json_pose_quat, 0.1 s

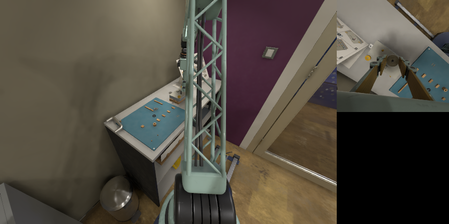R 492 -689 114, 0 0 -100, -49 87 0, 47. Head -53 39. Camera 31 141 618, 46 -62 -63, -80 -60 0
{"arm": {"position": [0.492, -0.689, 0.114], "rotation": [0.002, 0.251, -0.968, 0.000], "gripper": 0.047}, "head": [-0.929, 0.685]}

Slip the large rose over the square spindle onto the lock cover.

{"arm": {"position": [0.503, -0.684, 0.113], "rotation": [0.004, 0.251, -0.968, 0.001], "gripper": 0.037}, "head": [-0.928, 0.683]}
